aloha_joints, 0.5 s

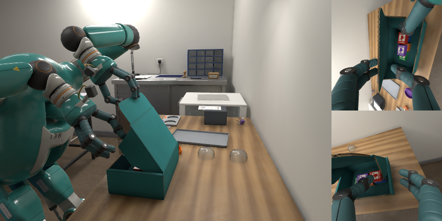R joints 64 94 -25 140 61 -70 169, 503 -254 151, 71 11 -70, -2 -98 -18, 56, tips 0 -37 145, 12 35 147, -12 37 147. L joints 142 25 -80 98 -105 95 -75, 486 -122 229, 67 3 -75, -75 -3 -67, 26, tips 0 18 146, 12 -26 147, -12 -26 147. Torso joints 391. Base. Camera 772 -741 363, -26 93 -24, 96 26 -2
[2.477, 0.430, -1.392, 1.704, -1.825, 1.653, -1.306, 0.21, 0.000, 0.018, 0.146, 0.012, -0.026, 0.147, -0.012, -0.026, 0.147, 1.120, 1.637, -0.439, 2.445, 1.069, -1.224, 2.941, 0.45, 0.000, -0.037, 0.145, 0.012, 0.035, 0.147, -0.012, 0.037, 0.147, 0.391, 0.000, 0.000, 0.000]

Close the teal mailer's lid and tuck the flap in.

[2.471, 0.426, -1.406, 1.712, -1.829, 1.640, -1.290, 0.13, 0.000, 0.008, 0.146, 0.012, -0.025, 0.147, -0.012, -0.025, 0.147, 0.952, 2.027, -0.495, 2.275, 1.333, -0.730, 2.686, 0.55, 0.000, -0.044, 0.145, 0.012, 0.043, 0.146, -0.012, 0.043, 0.146, 0.395, 0.000, 0.000, 0.000]
